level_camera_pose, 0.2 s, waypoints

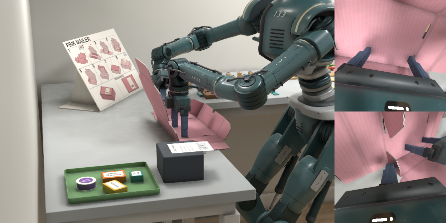R -26 533 1952, 1 80 -60, 32 -57 -76, 0. L 30 569 1793, 0 100 0, 26 0 -96, 104. Base. Camera 1384, -1 27 96, 100 2 0
R494633738501580440532443424000 L508642698500600500526500404104 B500500500

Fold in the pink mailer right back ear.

R495633729491581443538450422000 L508645698500600500525499403104
